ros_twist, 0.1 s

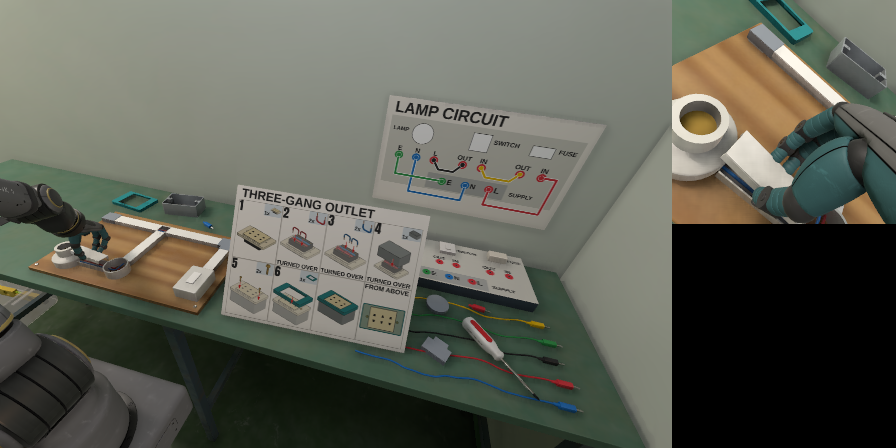R 389 315 54, -15 16 -98, 99 3 -15, 22, tips 13 21 105, 18 56 105, 3 56 105. Base. Camera -41 -376 600, 80 14 -58, 23 -97 8

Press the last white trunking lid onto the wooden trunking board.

twist: {linear: {x: 0.008, y: -0.006, z: -0.015}, angular: {x: -0.01, y: -0.01, z: 0.09}}
gripper: {position: 0.008}
thumb: {thumb_x: 0.000, thumb_y: 0.000, thumb_z: 0.000}
index: {index_x: 0.000, index_y: 0.000, index_z: 0.000}
middle: {middle_x: 0.000, middle_y: 0.000, middle_z: 0.000}
cmd_vel: {linear: {x: 0.000, y: 0.000}, angular: {z: 0.00}}
